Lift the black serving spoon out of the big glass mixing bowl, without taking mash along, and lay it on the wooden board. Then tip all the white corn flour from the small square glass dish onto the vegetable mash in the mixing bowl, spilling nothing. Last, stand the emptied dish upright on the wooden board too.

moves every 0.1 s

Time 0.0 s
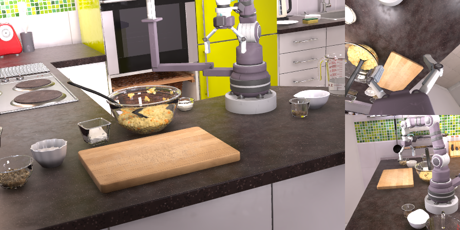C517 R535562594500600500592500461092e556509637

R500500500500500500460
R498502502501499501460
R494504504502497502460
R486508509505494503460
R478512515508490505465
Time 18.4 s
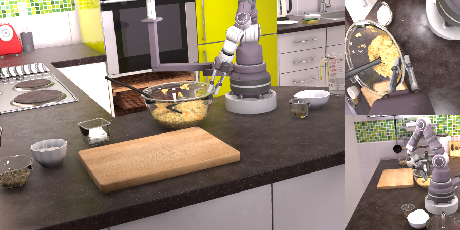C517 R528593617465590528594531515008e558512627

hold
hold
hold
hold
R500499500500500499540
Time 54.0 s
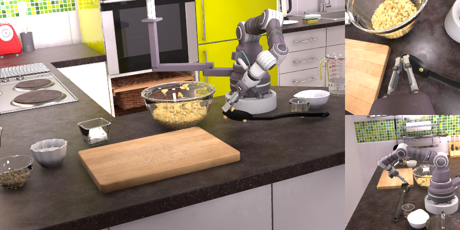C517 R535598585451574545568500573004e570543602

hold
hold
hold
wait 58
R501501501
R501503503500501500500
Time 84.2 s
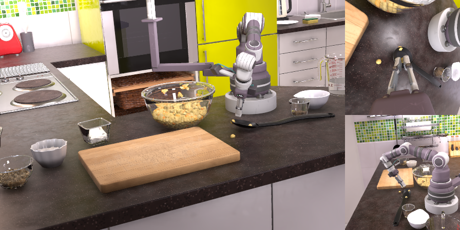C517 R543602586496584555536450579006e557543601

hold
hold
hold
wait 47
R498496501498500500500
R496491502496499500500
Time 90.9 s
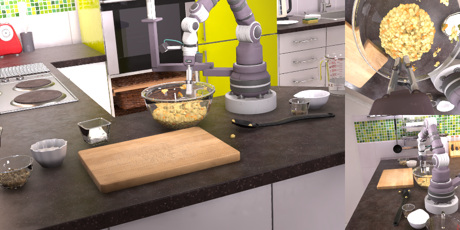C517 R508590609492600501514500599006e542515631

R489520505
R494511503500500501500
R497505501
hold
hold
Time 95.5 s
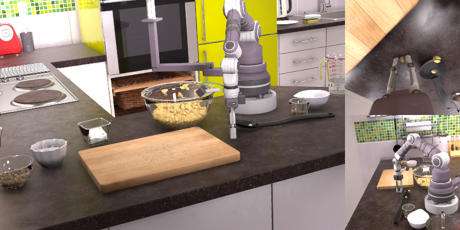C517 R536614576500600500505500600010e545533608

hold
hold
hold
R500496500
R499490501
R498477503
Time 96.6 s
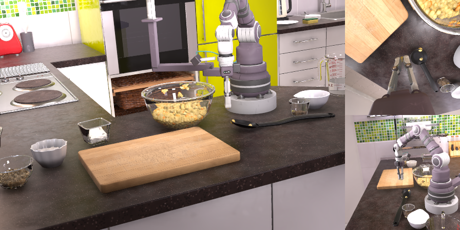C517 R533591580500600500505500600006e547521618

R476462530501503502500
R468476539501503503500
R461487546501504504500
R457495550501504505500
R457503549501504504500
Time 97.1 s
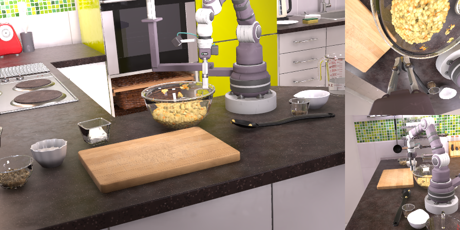C517 R518582597495600500510501599006e548514629

R461512544501504504500e488500512
R467521536501503503500
R475529527
R482531518
R489527511
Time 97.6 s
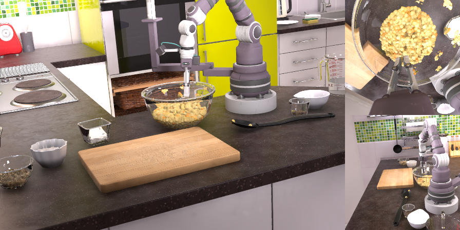C517 R506592609492600501513500599006e541515631

R494518506
R497509503
hold
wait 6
R500500500500500500536
hold
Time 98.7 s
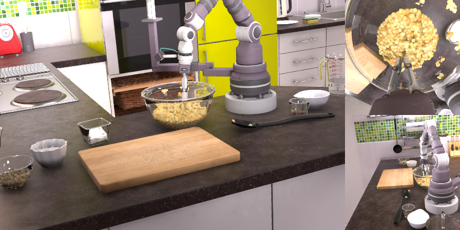C517 R505596610492600501513500599006e539517630

hold
hold
hold
hold
hold
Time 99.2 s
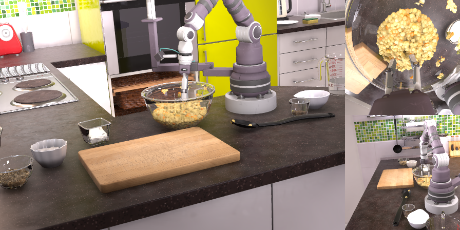C517 R505596610492600501513500599038e539517630

hold
R501497499
R503491499
R508482497500500501500
R514473495500499501500
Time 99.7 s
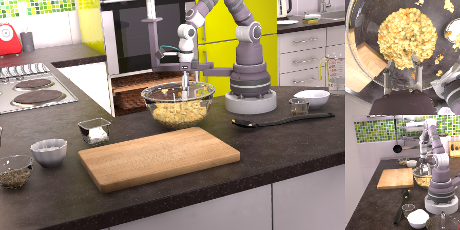C517 R506593610491600501513500599042e541516630

R524469493500498503500
R535471492500495506500
R547478492500493509500
R556487492500490512500
R561496492500489513500
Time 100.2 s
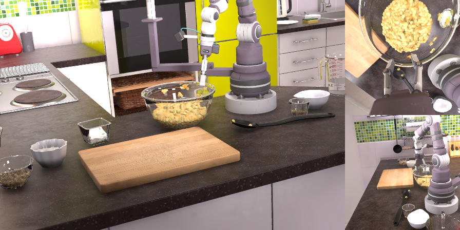C517 R522582607481598499506502600042e555509639

R563503492500489513500
R563510492500490512500
R562516492500491511500
R562520491500491510500
R562523490500492509500
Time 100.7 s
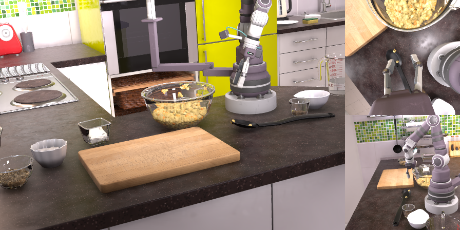C517 R548586604463593495491502600042e562509638

R562525490499492508500
R563526490499493507500
R560526491499493507500
R556524493500494507500
R545520495500495506500
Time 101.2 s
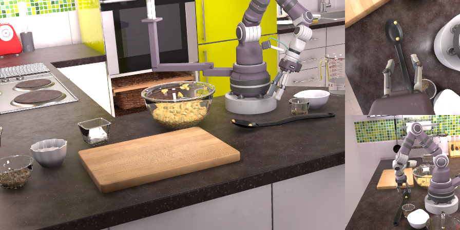C517 R574596600453588490480501598042e575519620

R534515496500496504500
R521510497500497502500
hold
hold
hold
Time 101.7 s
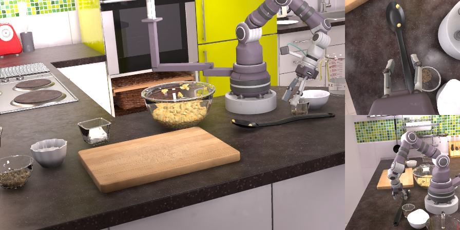C517 R583600599450586488476500597042e583526617

hold
R500503500
R499506500
R497511499
R496515499
R495520499
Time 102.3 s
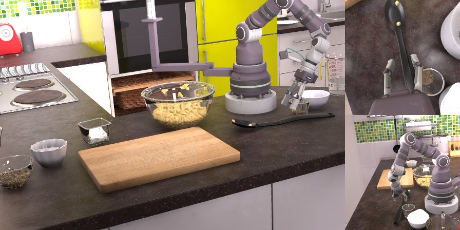C517 R582604599450586488477500597042e583528616

R494524499
R494524499
R494521499
R495516499
R497511499
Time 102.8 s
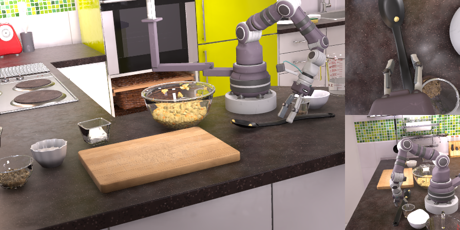C517 R579613598450586488477500597042e585534612

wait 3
R500500500
hold
hold
R500500500500500500460
R500500500500500500460
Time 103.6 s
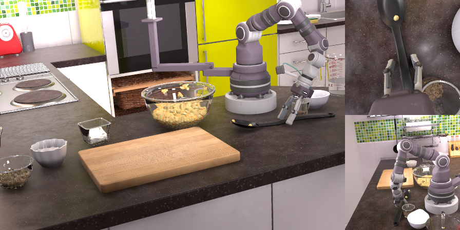C517 R579614598450586488476500597039e585535612

R500500500500500500460
R500500500500500500464
hold
hold
hold
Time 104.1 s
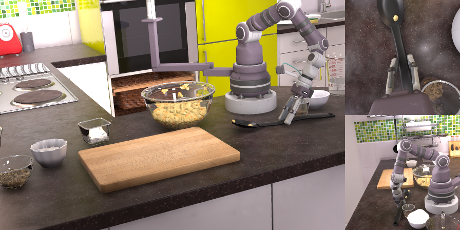C517 R579614598450586488476500597025e585535612

hold
R500498500
R499494499
R499487498
R498479497
R498473496
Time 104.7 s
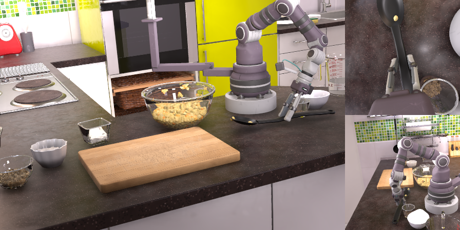C517 R579611598450586488476500597024e584532613

R498470495
R498472496
R498478497
R499486498
hold
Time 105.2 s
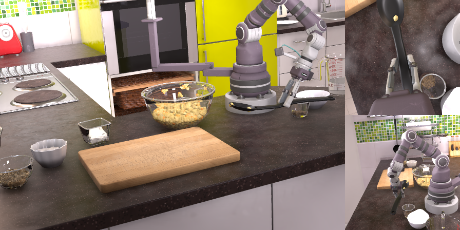C517 R578600596450586488476500597024e580525617

hold
R500499500
hold
hold
R494499497500500501500
R486499493501499501500
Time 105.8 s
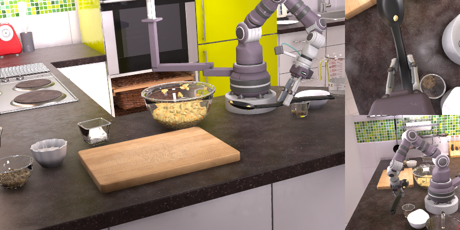C517 R577599596450586488476500597024e580524617

R473498488503498502500
R461496483504497502500
R450495478505497503500
R443494474505496504500
R439494472506496504500e474502490
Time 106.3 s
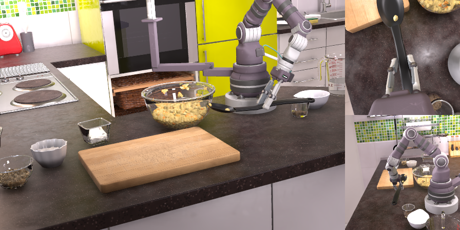C517 R559598587447585492472492596024e573523615

R437494472506496504500
R436494472506496504500
R436494472506495505500
R436494473505495504500
R436495475503495503500
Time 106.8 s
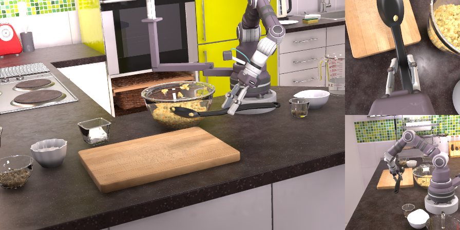C517 R532595574444582496467482593024e563526610

R435497478500494501500
R434499482498492499500
R432502485495491498500
R432503488493490496500
R431504489492490495500
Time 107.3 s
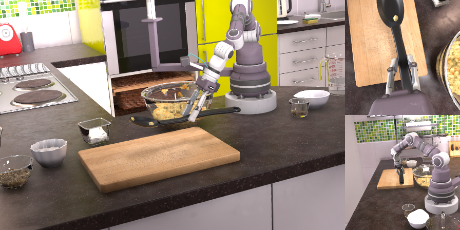C517 R504596566448584486456487589024e550531608

R432505490492491494500
R437507491492491495500
R444509492493492496500
R458513494494494497500
R471518496496495498500
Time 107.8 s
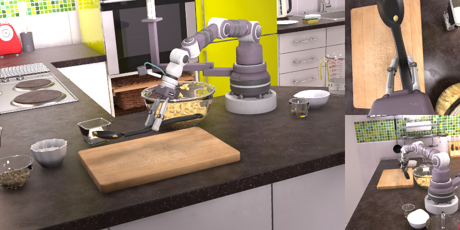C517 R481600562456586473446499584024e533546610

R485521498
R494521499
R499517500e497526504
R500512500e498521504
R500507500e499514503
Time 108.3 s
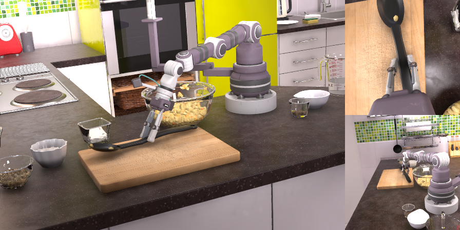C517 R478607562457586471444500583024e530560611

Re499507502
R500501500
hold
hold
hold
R500500500500500500523
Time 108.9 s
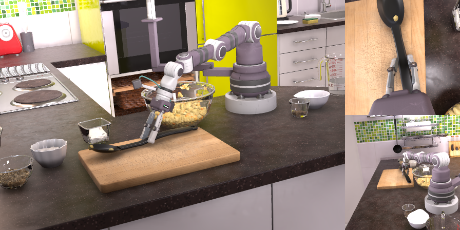C517 R478608562457586471444500583024e529562612

hold
hold
hold
hold
hold
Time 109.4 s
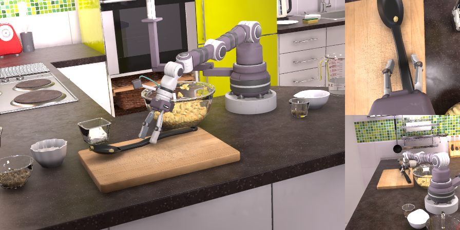C517 R478608562457586471444500583047e529562612

hold
hold
R500497500e500493499
R501493500e501480497
R501484502500501501500
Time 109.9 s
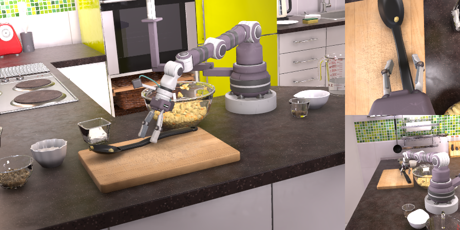C517 R478607562457586471444500583048e530560611

R500474504
R496465509499503504500
R488459514498506507500
R479457521498511510500e509467503
R469457526497514513500
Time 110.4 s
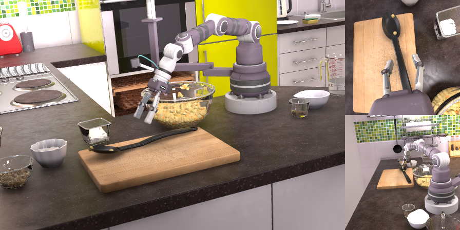C517 R475593566450582472450498586048e532542612

R463459530496516515500
R460463532494517516500
R460472534492516514500
R461485537489515511500
R463501540485513506500
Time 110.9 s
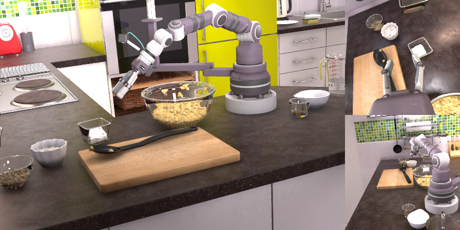C517 R458579580429567479471500596048e531537615

R465515542481511502500
R469525542478509499500
R472528539478507498500
R477524532482505498500
R483518524486504499500
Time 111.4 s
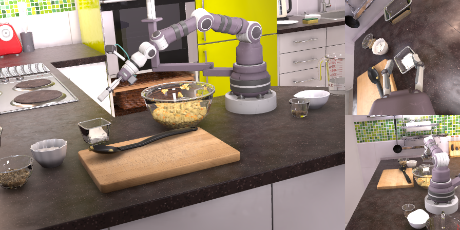C517 R444588596426560470484528595048e521542624

R490512515
R495506508496501500500
hold
hold
hold
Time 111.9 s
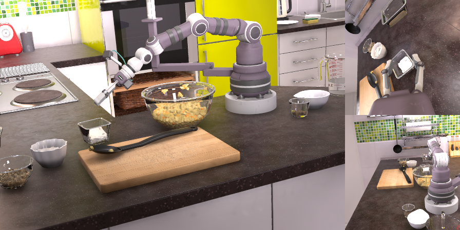C517 R441591600426558467486535593048e519545628

hold
hold
hold
hold
hold
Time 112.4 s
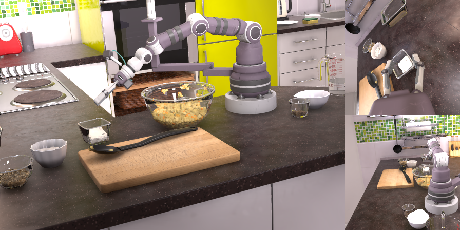C517 R441591600426558467486535593048e519544628

hold
hold
hold
hold
hold
R499503500500500500486
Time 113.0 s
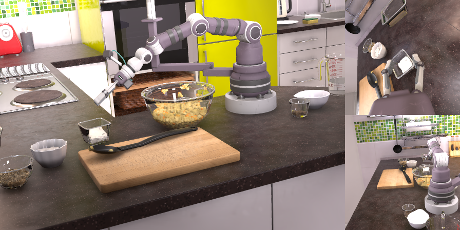C517 R441591600426558467486535593048e519544628

R499507500
R498512499
R497517499
R496522499
R495525500500501500500
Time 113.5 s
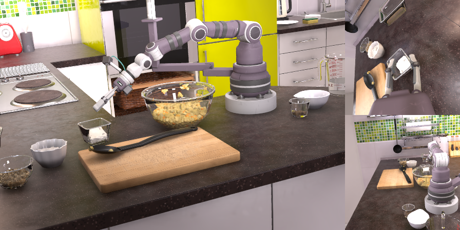C517 R440596600426559467486535593034e517550628

R495525500
R495523499
R497518499
R498512500
R499506501
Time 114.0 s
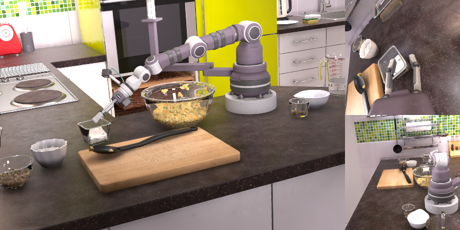C517 R439605599426559468487535593034e516563631

hold
hold
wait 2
R500500500500500500466
hold
hold
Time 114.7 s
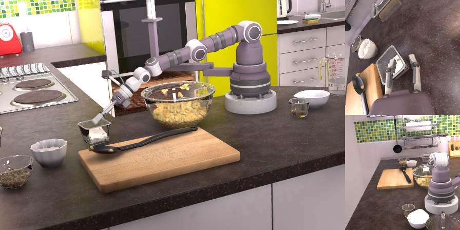C517 R439606600426558468487535593031e517565631

hold
hold
hold
hold
hold
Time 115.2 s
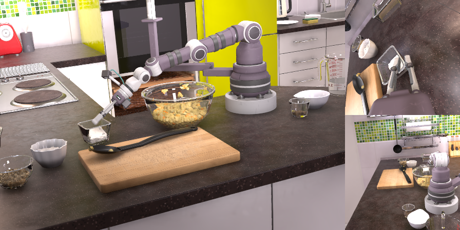C517 R439605600426559468487535593011e517565631

R500499500
R499496501
R500489502
R503480506501500500500
R509473512502500499500
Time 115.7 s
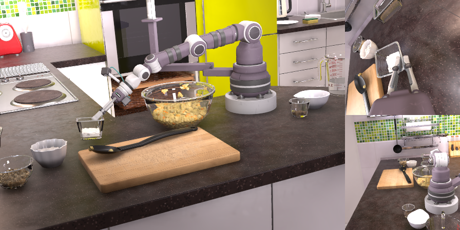C517 R439603600426559468487534593005e516559630

R517465518504500499500
R524461523505500499500
R531457526507500499500
R536457528508500498500
R538456528509500498500
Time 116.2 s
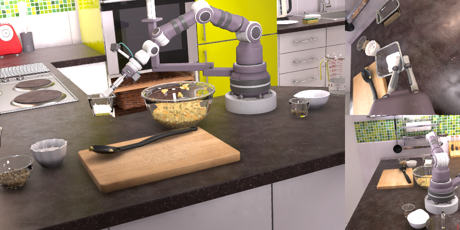C517 R449586610427562473487526596005e524533627

R537458528508500498500
R534461526508500498500
R529467522507500498500
R522476516
R514484511503500499500
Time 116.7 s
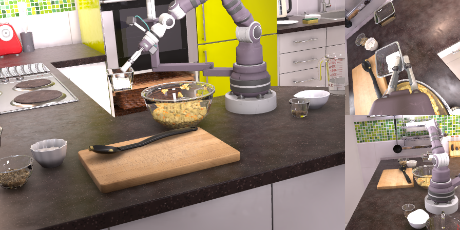C517 R462571621428567480488516598005e538517632

hold
R502496503
hold
hold
hold
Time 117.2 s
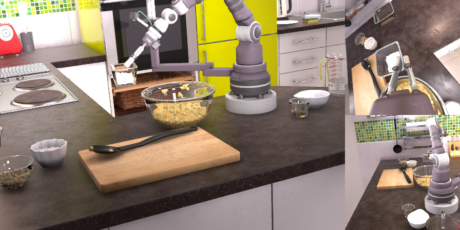C517 R464569622429567481488515598005e540515633

hold
R507499501503500499500
R515499504507500497500
R528499508514501494500
R538499511519501492500
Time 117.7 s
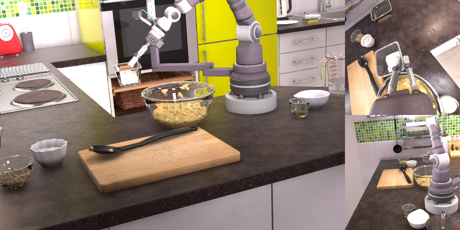C517 R468568623430570486488507599005e544513633

R538499511519501492500
R532499509515501493500
R526500508512501494500
R523499507511501494500
R522500507511501494500e511498501
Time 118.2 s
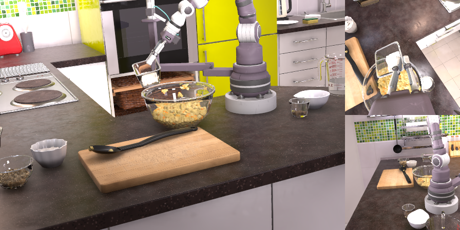C517 R482568628437578504489486598005e552510638

R522500507511501495500e514499494
R524500507513501495500e518501488
R527498507514501494500e522502486
R529497508515501494500e524503484
R530497509515501494500e526505484
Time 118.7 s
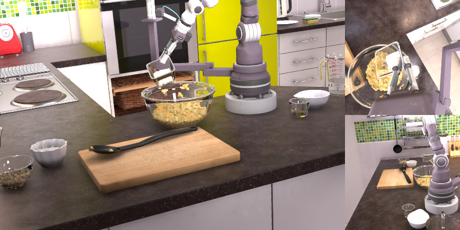C517 R492568631444580521488468594005e560510634

R533497509519501493500e529510477
R536496507524500492500e533518468
R531496503529499491500e531528458
R522496497531497492500e523536454
R510496490532496492500e513542453
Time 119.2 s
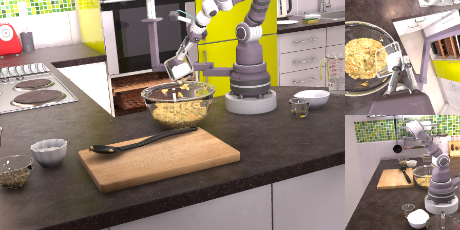C517 R505567633452573548482438577005e573518620

R502496486532494493500e505545457
R497497483531493493500e499546463
R496498483531493494500e497546470
R496500482531492495500e497545476
R497502482531492496500e499544482
